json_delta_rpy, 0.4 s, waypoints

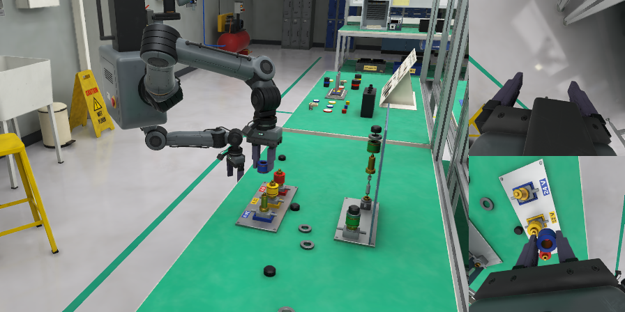R 223 -603 935, 0 1 -100, -59 81 1, 36. L 461 41 564, 0 0 -100, 0 -100 0, 94. Base. Camera -407 -1630 1468, 42 82 -39, 89 -46 0

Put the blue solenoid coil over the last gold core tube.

{"right": {"position": {"x": -45.1, "y": -85.2, "z": -11.5}, "rotation": {"roll": -0.3, "pitch": 0.0, "yaw": 0.0}, "grip": 0.26}, "left": {"position": {"x": 0.3, "y": -0.3, "z": 0.0}}}
